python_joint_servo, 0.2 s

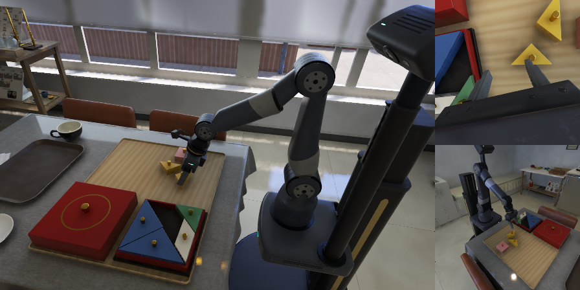R joints -3 13 107 3 38 -5, 470 27 842, 37 5 -93, 10 -99 -1, 66. Torso joints 327. Base. Camera 246 721 1496, 12 -80 -58, -98 -18 4
arm.servo_j([-0.048, 0.224, 1.872, 0.051, 0.665, -0.089])
arm.gripper.move(0.066)
torso.move(0.327)
base.move(0.000, 0.000, 0.000)

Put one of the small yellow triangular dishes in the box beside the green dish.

arm.servo_j([0.045, 0.257, 1.855, 0.079, 0.643, -0.178])
